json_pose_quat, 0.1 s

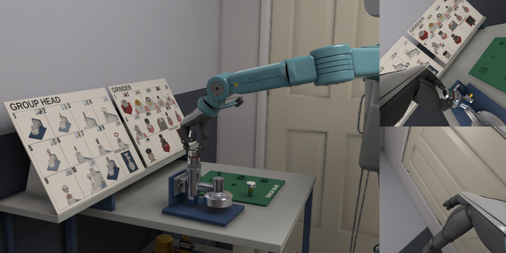R 311 -464 362, 94 33 -1, 32 -89 32, 96, tips 15 -12 123, 21 106 124, 4 106 125. L 452 598 183, -1 0 -100, -100 -3 1, 13, tips 15 -27 124, 15 -67 125, 6 -43 66. Base. Camera -304 1555 485, 62 -76 -19, -78 -63 1
{"right": {"position": [0.311, -0.464, 0.362], "rotation": [0.003, -0.673, -0.234, -0.702], "gripper": 0.096, "thumb": [0.015, -0.012, 0.123], "index": [0.021, 0.106, 0.124], "middle": [0.004, 0.106, 0.125]}, "left": {"position": [0.452, 0.598, 0.183], "rotation": [0.002, 0.717, -0.697, -0.002], "gripper": 0.013, "thumb": [0.015, -0.027, 0.124], "index": [0.015, -0.067, 0.125], "middle": [0.006, -0.043, 0.066]}, "base": [0.000, 0.000, 0.000]}

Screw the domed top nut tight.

{"left": {"position": [0.452, 0.598, 0.184], "rotation": [-0.002, 0.599, -0.801, -0.001], "gripper": 0.000, "thumb": [0.015, -0.037, 0.122], "index": [0.017, -0.059, 0.123], "middle": [0.006, -0.043, 0.064]}}
